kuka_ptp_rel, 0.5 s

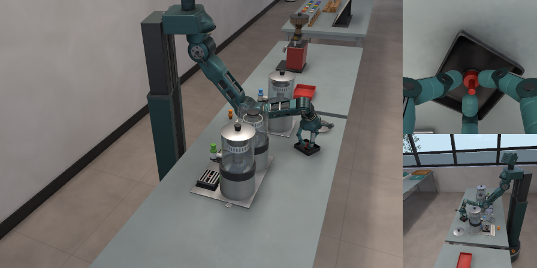R joints 12 32 77 32 -84 128, 589 -46 32, 0 0 -100, -72 -69 0, 22, tips 0 -19 153, 17 10 152, -17 10 152. Torso joints 611. Base. Camera 382 -1516 1008, -18 83 -54, 98 18 -5

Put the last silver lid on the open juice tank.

PTP_REL {A1 -0.01, A2 1.62, A3 5.24, A4 -0.19, A5 -5.80, A6 3.69}
GRIP(47.1)
SET_thumb({thumb_x 0.0, thumb_y -13.0, thumb_z 0.4})
SET_index({index_x 9.7, index_y 5.6, index_z 0.3})
SET_middle({middle_x -9.7, middle_y 5.6, middle_z 0.3})
